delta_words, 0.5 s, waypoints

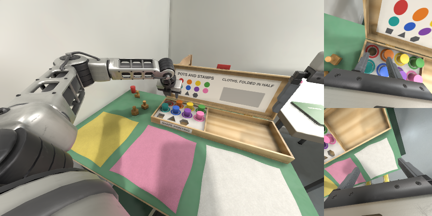R 332 154 180, 0 100 0, 81 0 -59, 110. L 52 293 524, 18 83 53, 94 1 -34, 50. Base. Head 36 36. Camera 403, 0 59 81, 100 0 0

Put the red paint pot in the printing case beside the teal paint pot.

R right 0 L left 153 down 5 away 132 tipaway 4 ccw 16 tipright 1 B500500500 E500501
